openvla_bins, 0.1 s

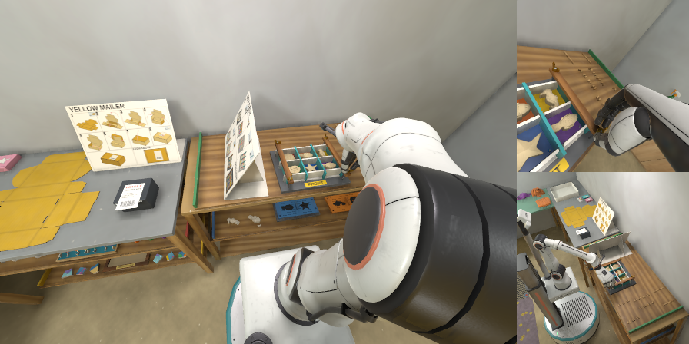R 376 -19 720, 4 62 78, 84 -44 31, 15, tips 19 47 176, 33 82 177, 10 86 178, -14 57 89, -30 57 79. Base. Camera 652, 0 -64 -76

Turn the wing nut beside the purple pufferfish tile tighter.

129 128 128 129 144 146 0 128 130 128 128 127 128 128 127 127 128 129 126 128 128 127 128 128 128
